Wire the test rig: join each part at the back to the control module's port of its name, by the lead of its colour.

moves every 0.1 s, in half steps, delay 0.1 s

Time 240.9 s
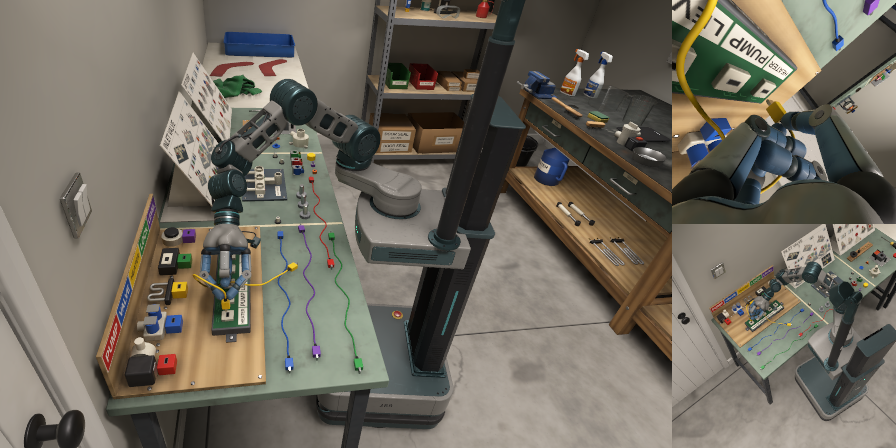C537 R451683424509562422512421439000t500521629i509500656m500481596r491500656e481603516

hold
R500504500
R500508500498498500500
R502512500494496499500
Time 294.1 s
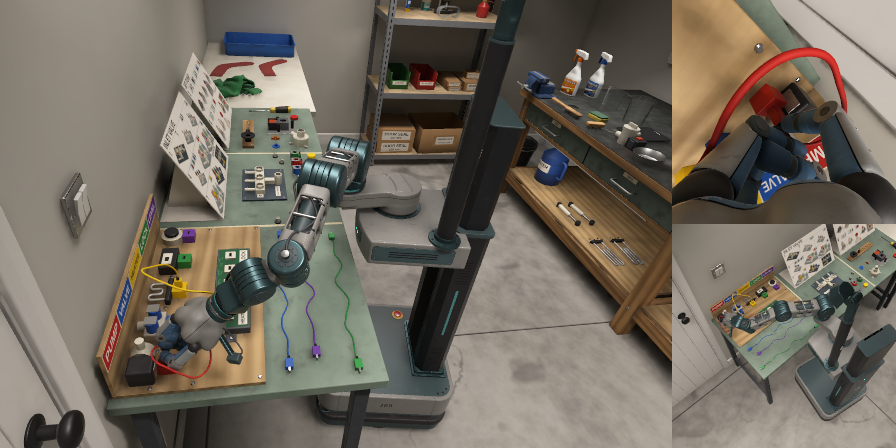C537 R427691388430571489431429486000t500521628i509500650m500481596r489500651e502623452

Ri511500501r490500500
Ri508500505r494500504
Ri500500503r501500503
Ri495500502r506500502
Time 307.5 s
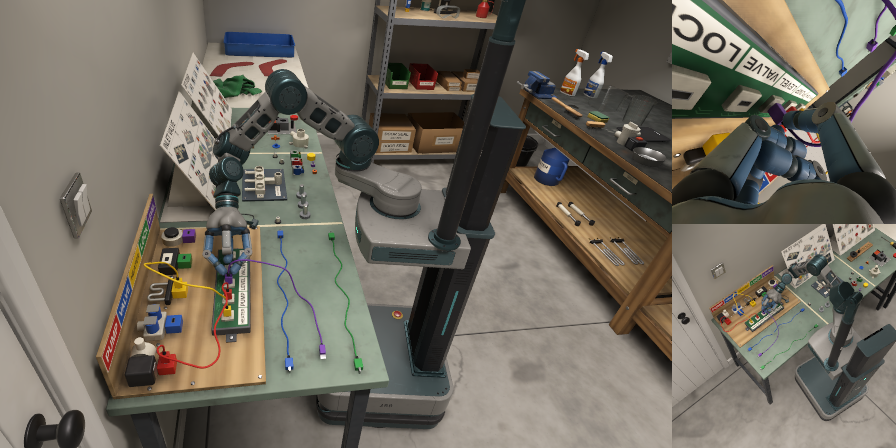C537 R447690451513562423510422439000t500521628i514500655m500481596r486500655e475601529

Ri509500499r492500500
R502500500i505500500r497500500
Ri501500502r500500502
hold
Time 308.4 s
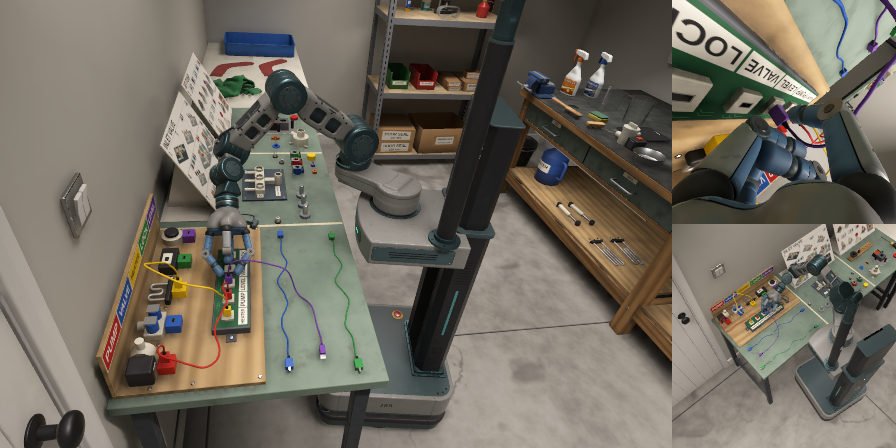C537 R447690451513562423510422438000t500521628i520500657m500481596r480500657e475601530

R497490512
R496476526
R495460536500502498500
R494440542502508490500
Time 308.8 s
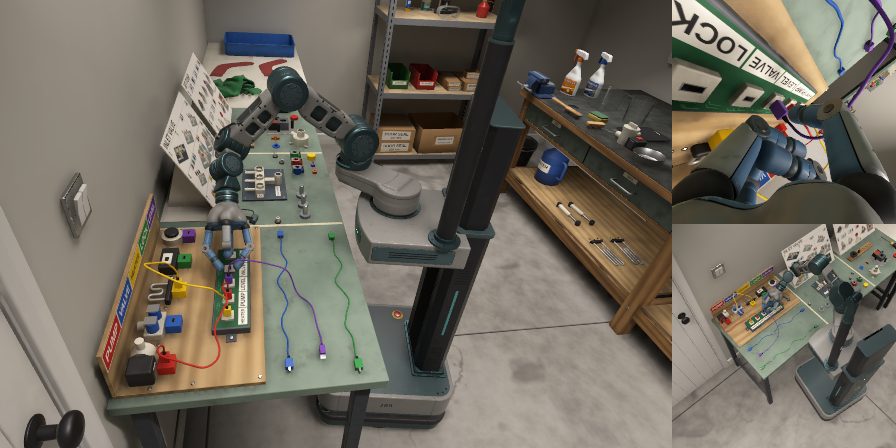C537 R446686454513562423510422438000t500521628i520500657m500481596r480500657e476600532

R494422540505518481500
R495406530507530465500
R500398516510540451500
R506404501513550441500
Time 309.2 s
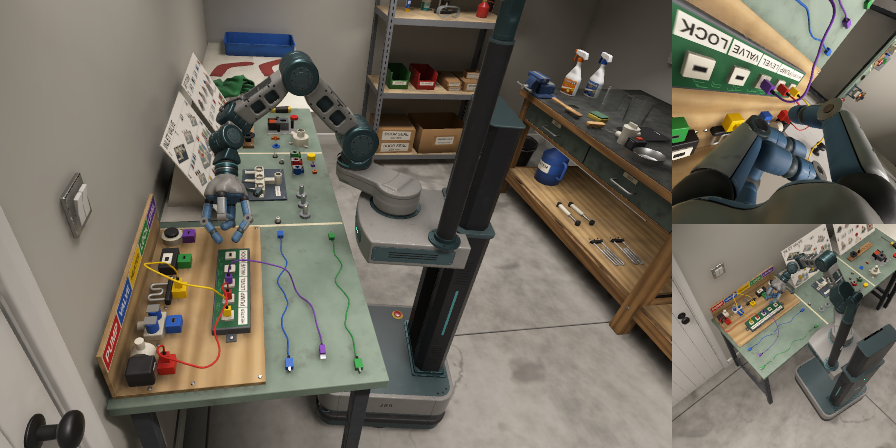C537 R445666462511564424478427436000t500521628i520500657m500481596r480500657e485589539

R517416488514556436500
R537442474513558433500
R555468462513558433500
R572496450513560433500
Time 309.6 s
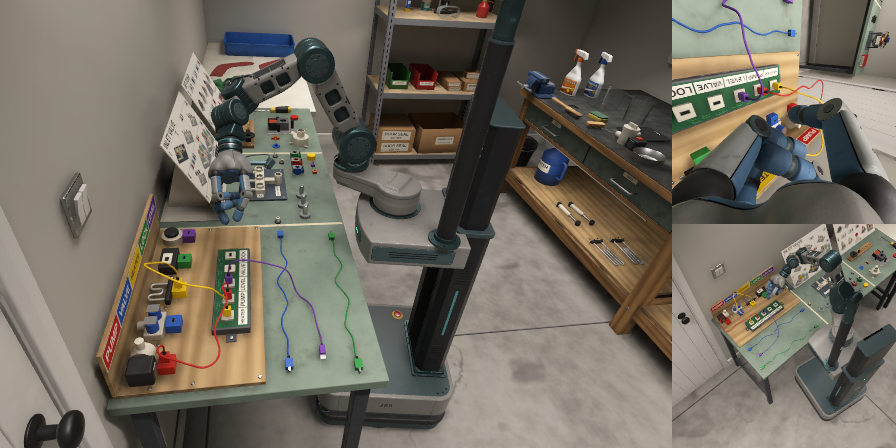C537 R452653458511566426425456450000t500521628i520500657m500481596r480500657e495580536

R585514443514562436500
R589522440514562436500
R589524440512562435500
R587528442512562437500
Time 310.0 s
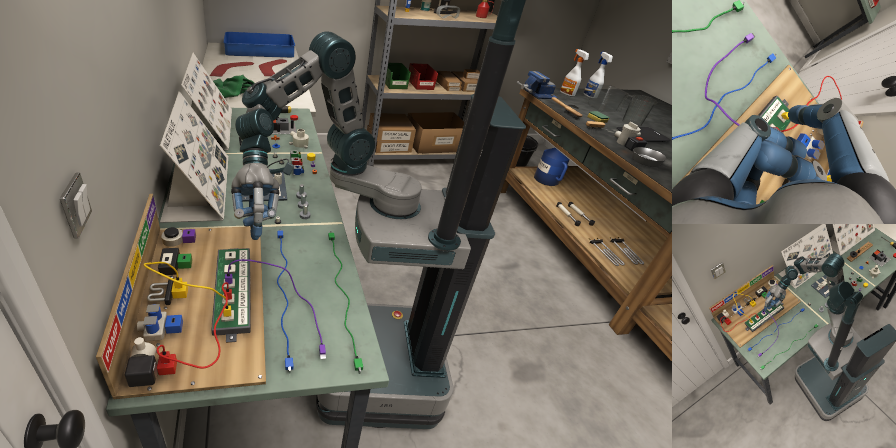C537 R471657445510569428401502489000t500521628i520500657m500481596r480500657e506576531

R585534443514562437500
R582544446514564437500e518496469
R574556451512566437500e507500463
R569568456511566439500e495506453
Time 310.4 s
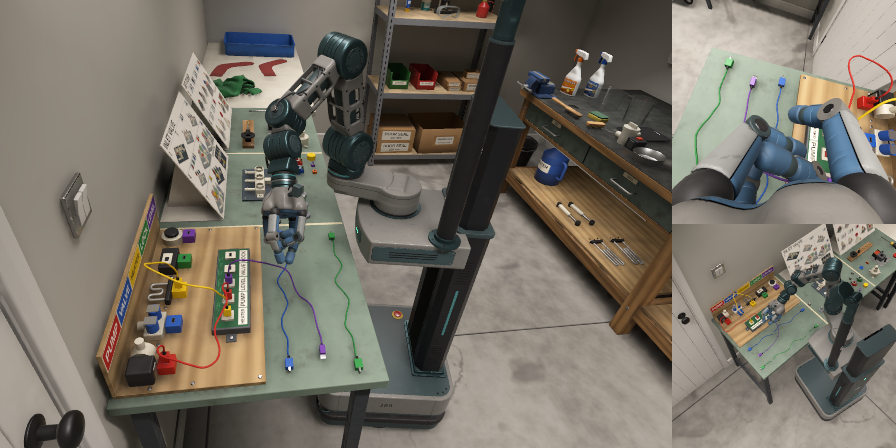C537 R488667434509571430417544535000t500521628i520500657m500481596r480500657e511574524

R565576457511566441500e488514443
R562580458511564441500e486520433
R559578463510562445500e494524426
R550570467509552455500
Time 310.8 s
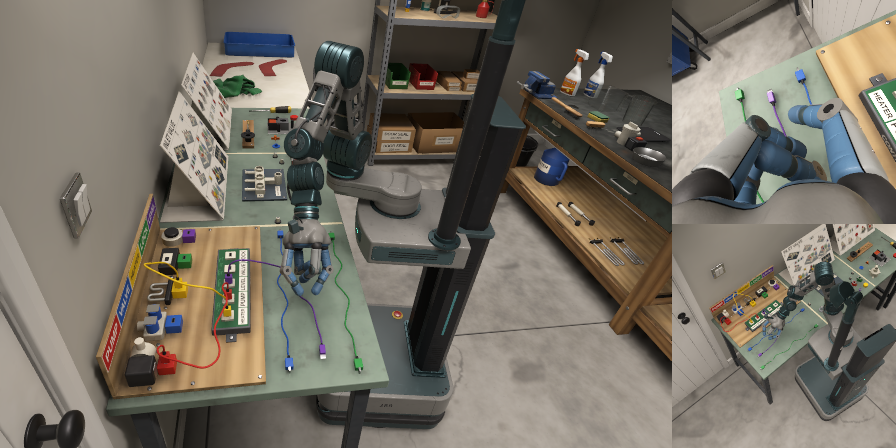C537 R499681426508573432459564565000t500521628i520500657m500481596r480500657e509577514

R537558474506540467500
R522540485503526478500
R510524494501512490500
R502510499
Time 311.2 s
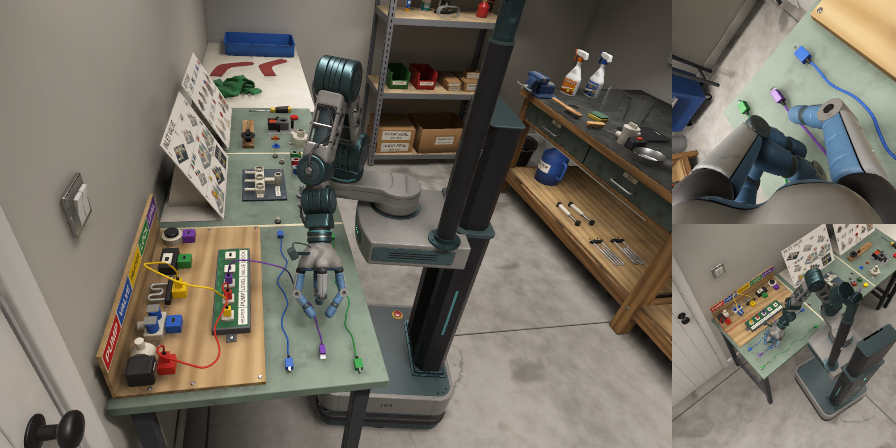C537 R506692421507574434492567574000t500521628i520500657m500481596r480500657e508581499

R500504500500502500500
R500500500
hold
hold
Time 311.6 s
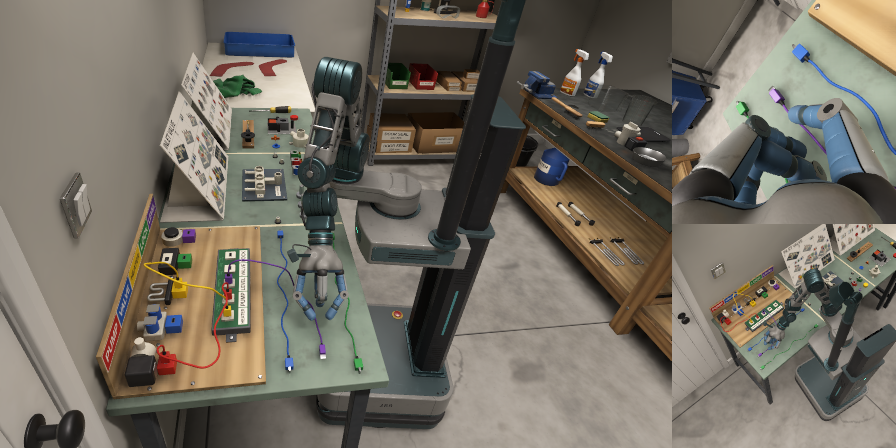C537 R506693422506574434492567574000t500521628i520500657m500481596r480500657e508582499

R502506492
R502512484
R503522472498498500500
R505530464
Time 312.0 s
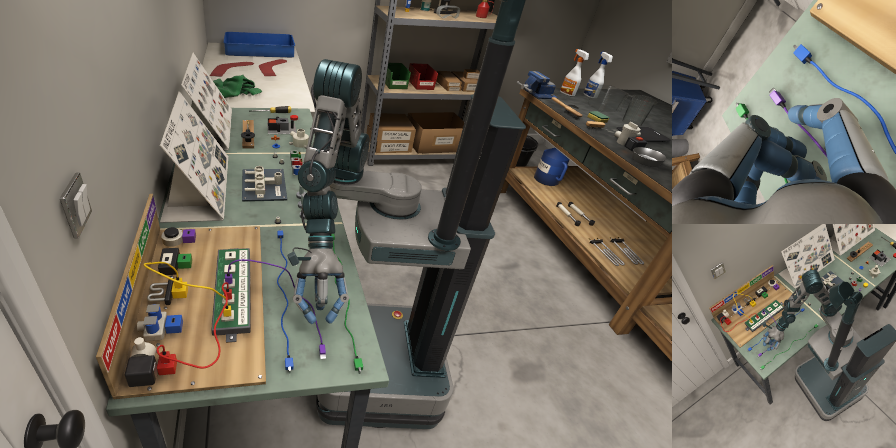C537 R507695419506574433492567574000t500521628i520500657m500481596r480500657e508582496

R504534462496500499500
R504532466
R503526478
R501520488
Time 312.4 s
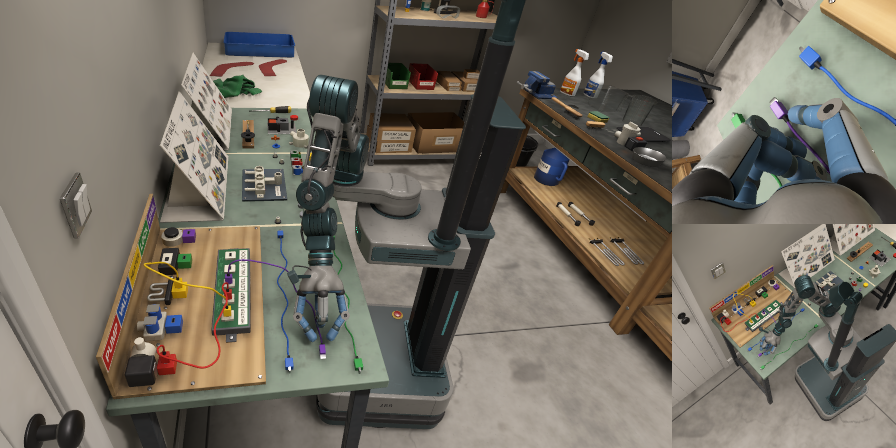C537 R508702411507573432492568573000t500521628i520500657m500481596r480500657e506589484

R500514494
R500508498
R500502498
hold
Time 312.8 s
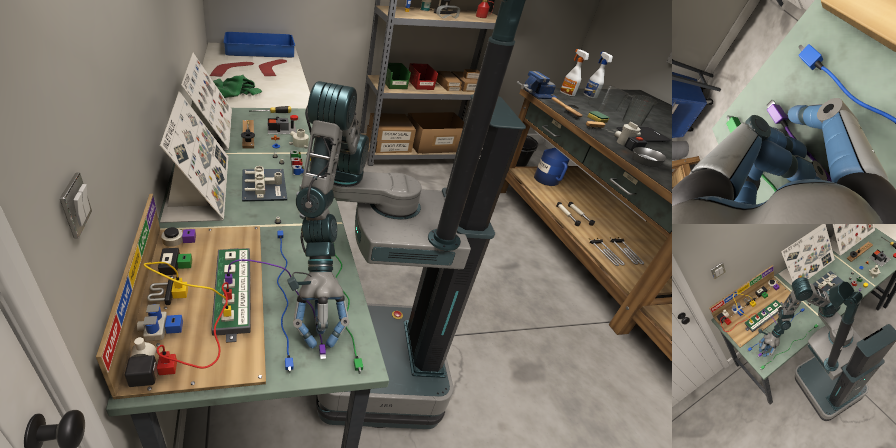C537 R508704410507573432492568573000t500521628i520500657m500481596r480500657e506590482

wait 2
Ri490500499r511500499
hold
Ri489500498r511500498
Ri491500498r508500498
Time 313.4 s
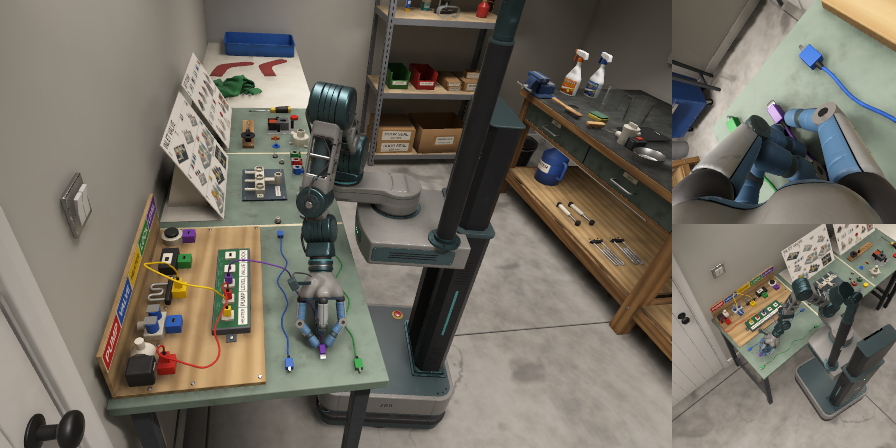C537 R508704410507573432492568573000t500521628i513500657m500481596r488500657e506590482

hold
Ri490500496r509500496
Ri486500494r512500494
Ri484500491r516500491
Ri482500490r518500489
Ri481500487r519500487
hold
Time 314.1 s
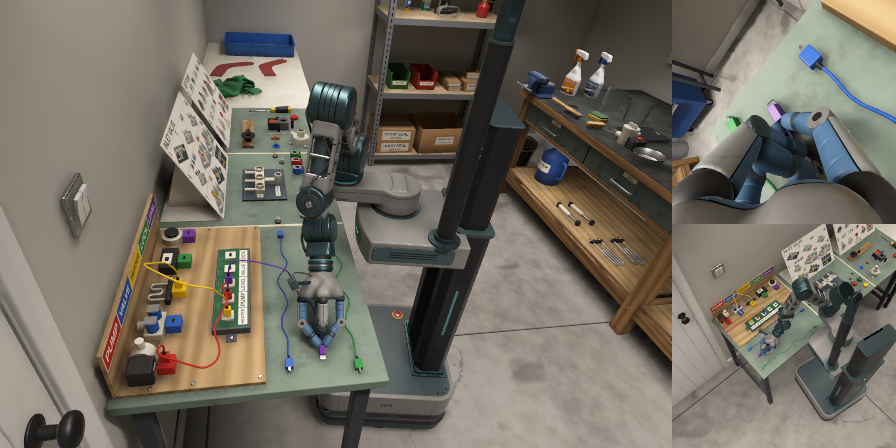C537 R508704410507573432492568573000t500521628i508500657m500481596r491500657e506590482

hold
R500492500
R500482500
R500472500
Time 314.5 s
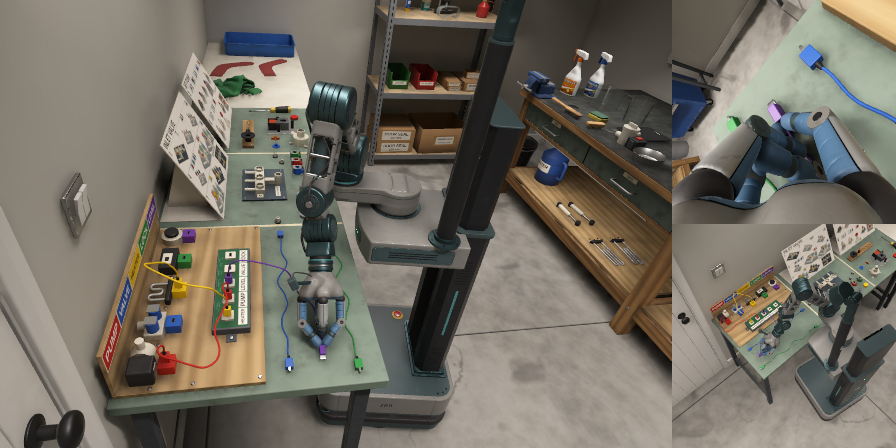C537 R508704410507573432492568573000t500521628i508500656m500481596r491500656e506590483

R500468502
R500476500
hold
R500500500
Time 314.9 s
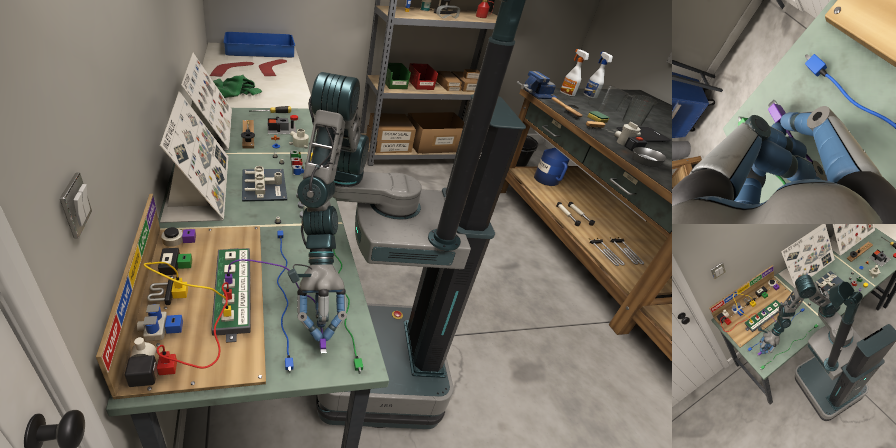C537 R508698410507573432492568573000t500521628i508500656m500481596r491500656e507586487

hold
hold
hold
hold
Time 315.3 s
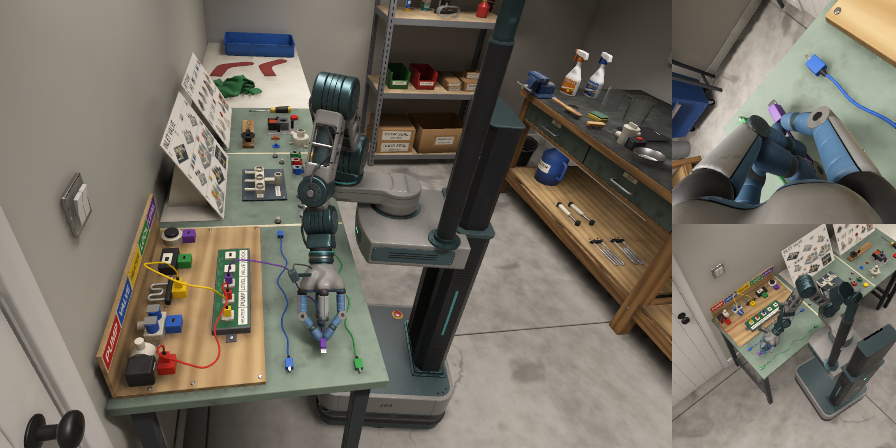C537 R508698410507573432492568573000t500521628i508500656m500481596r491500656e507586487

R498490501500498502500
R497474503501498504500
R491448510503496511500
R484422515505492520500
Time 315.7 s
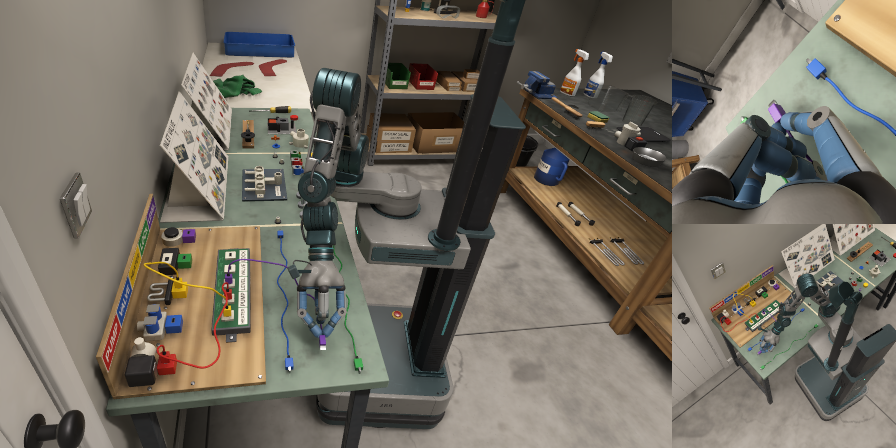C537 R507694411506573432490568573000t500521628i508500656m500481596r491500656e508585489

R476396521507486529500
R470380528510482535500
R465376532512480540500
R460382537514480541500
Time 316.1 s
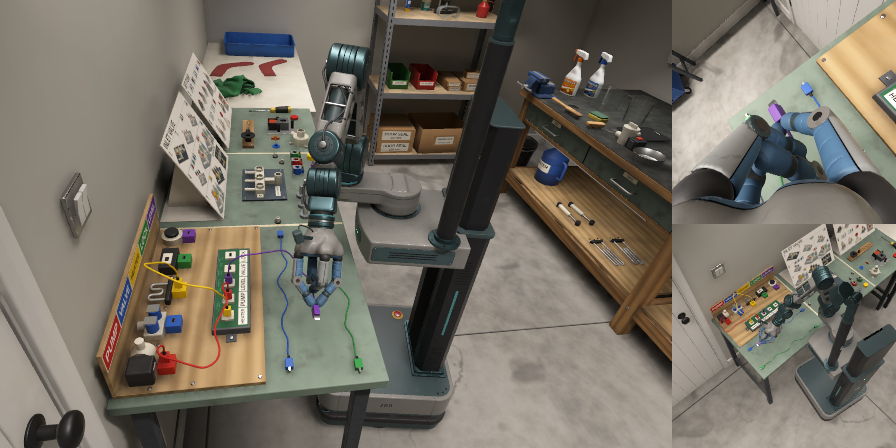C537 R501672416497577436468559574000t500521628i508500656m500481596r491500656e514576508

R447404548515480539500
R433430561517480537500
R417460574517480537500
R407482584519478538500
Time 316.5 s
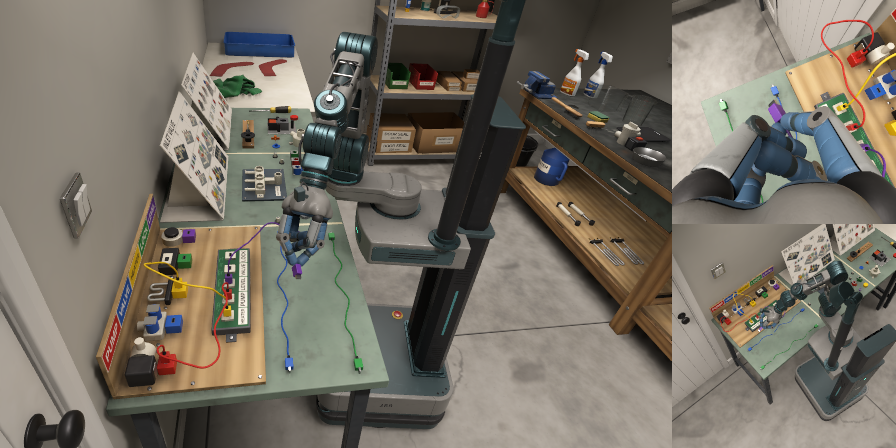C537 R489654427483581443443539573000t500521628i508500656m500481596r491500656e519573526

R399496590522478536500
R396500593522478535500
R396500593522478535500
R398500594525478533500
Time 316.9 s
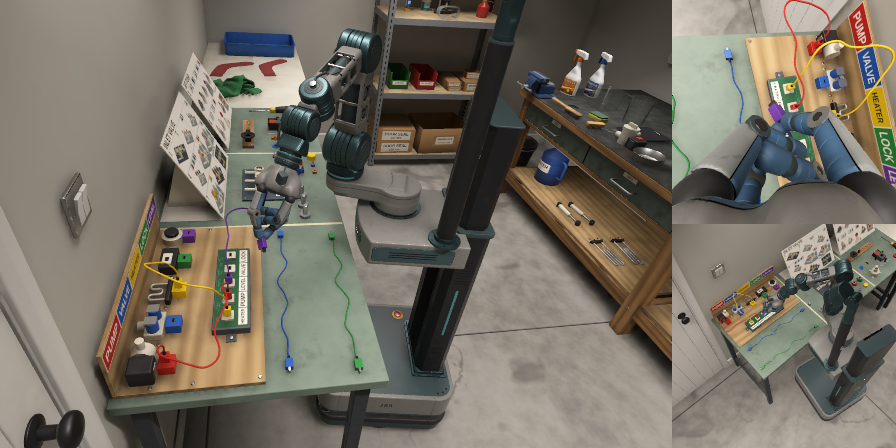C537 R467653447470582452425511565000t500521628i508500656m500481596r491500656e521573535

R398500592527480534500
R399500590527480532500
R398500592528478530500
R396500593530478530500
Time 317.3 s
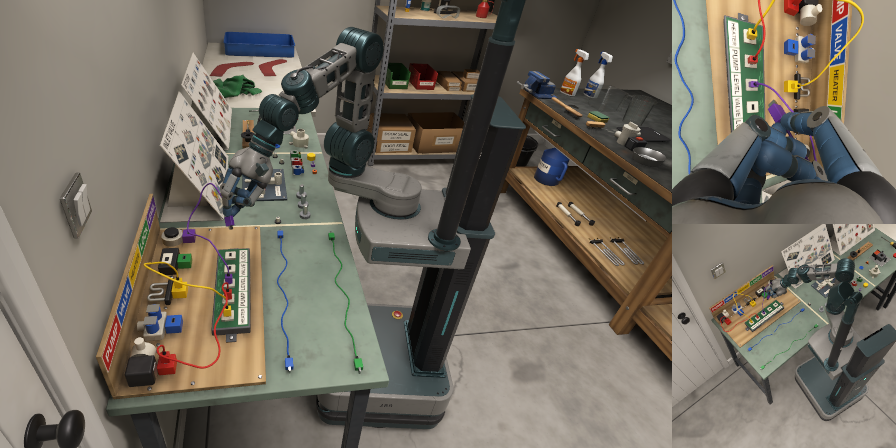C537 R446653466458582461417482552000t500521628i508500656m500481596r491500656e522573538

R396500591531478531500
R401502588532480529500e468504504
R411516581532480527500
R425534570533480525500
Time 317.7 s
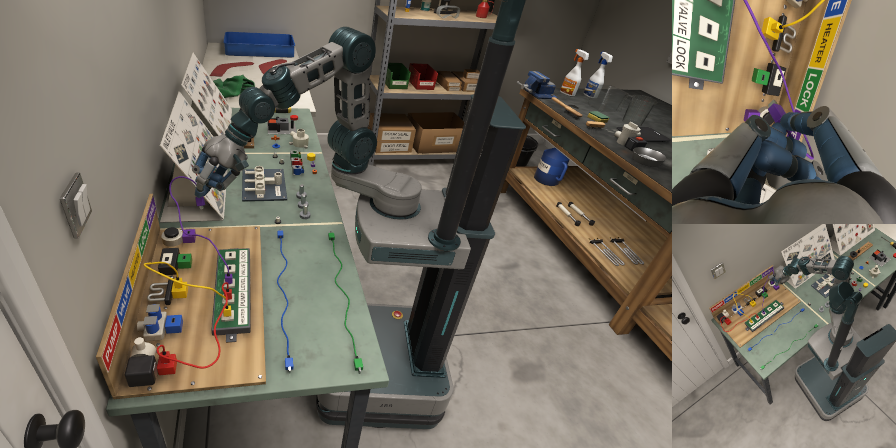C537 R424654486447580472417455532000t500521628i508500656m500481596r491500656e516574538

R445560548535480525500
R464582530535480523500
R479596519534482521500
R487598511532484519500
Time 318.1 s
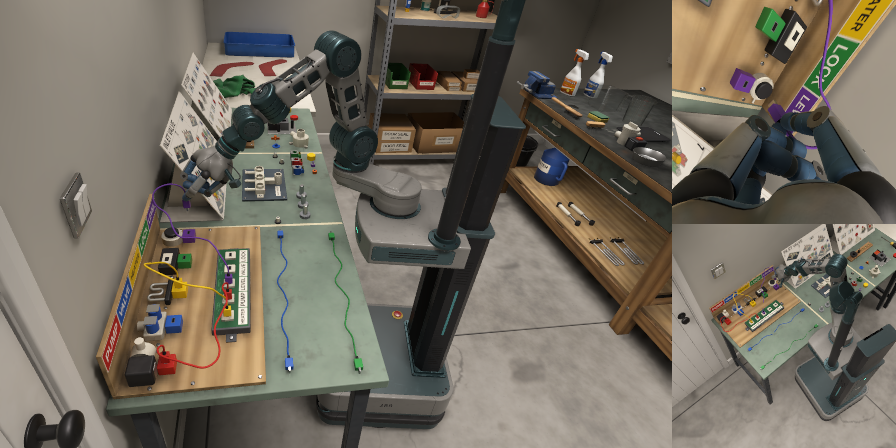C537 R413667496437576483423437506000t500521628i508500656m500481596r491500656e507576535

R493586504525488515500
R498566500518492511500
R500540498
R502520499503498503500
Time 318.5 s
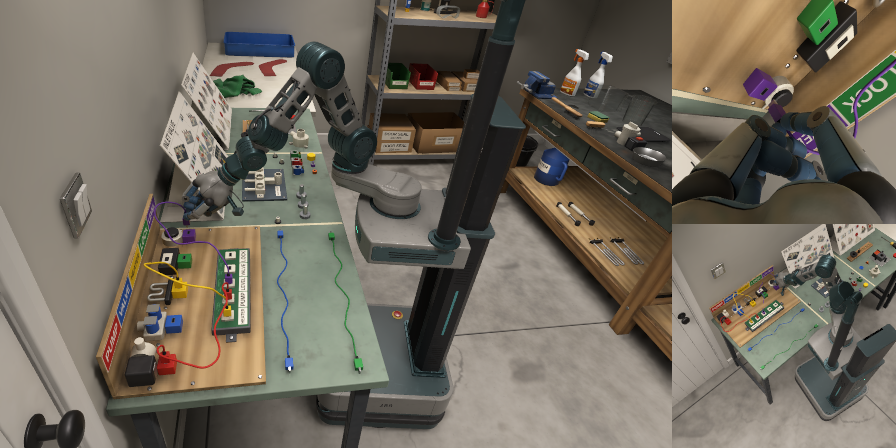C537 R411684497431572490429431490000t500521628i508500656m500481596r491500656e497581526

hold
hold
R500500498
hold
hold
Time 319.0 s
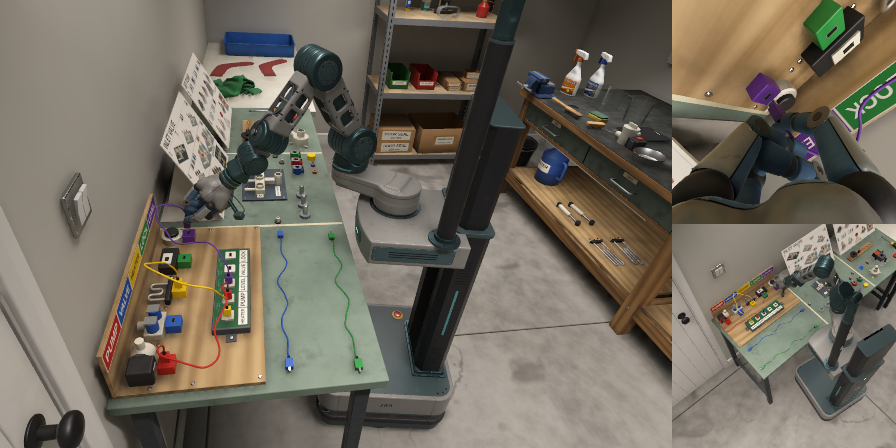C537 R411685497431571490429430489000t500521628i508500656m500481596r491500656e496582524

R500504500500502500500
R500508500500504500500
R500512498500504500500
R500516498500504500500
R500516500
